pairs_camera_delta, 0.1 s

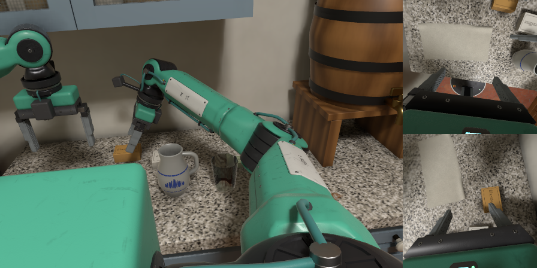R -198 15 841, -44 81 38, -15 -48 86, 85. L -302 18 649, 5 86 50, 99 -10 6, 110. Camera 527, -5 -86 -50

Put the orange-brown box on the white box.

R: position x=-20 y=-4 z=+42 rotation rx=+0.3 ry=+0.6 rz=+2.0 | L: position x=+0 y=+0 z=+0
